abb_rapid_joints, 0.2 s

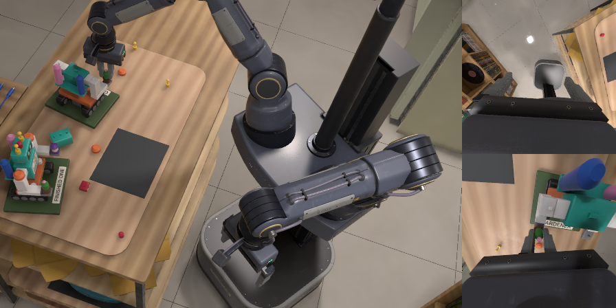R joints 38 26 -8 85 -13 55 -82, 378 -553 985, 1 0 -100, 68 -73 1, 16. L joints -13 20 0 79 -20 86 16, 474 200 1189, 0 0 -100, 0 -100 0, 110. Torso joints 579. Base. Camera 860 433 2237, -42 -36 -83, -79 60 13
T_ROB_R: MoveAbsJ [38.2,25.9,-8.0,85.2,-12.5,54.8,-82.0], vmax, fine, tool0;
T_ROB_R: g_MoveTo 16.2;
T_ROB_L: MoveAbsJ [-13.3,20.4,0.3,79.1,-19.6,85.7,15.9], vmax, fine, tool0;
T_ROB_L: g_MoveTo 110.0;
Set_torso [579.0];
Set_base [0.0,0.0,0.0];

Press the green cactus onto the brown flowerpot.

T_ROB_R: MoveAbsJ [38.1,25.8,-8.0,85.1,-12.5,55.5,-81.9], vmax, fine, tool0;
T_ROB_R: g_MoveTo 28.2;
T_ROB_L: MoveAbsJ [-13.4,20.4,0.3,78.9,-19.6,85.9,15.9], vmax, fine, tool0;
Set_torso [577.8];
Set_base [0.1,-0.1,0.0];
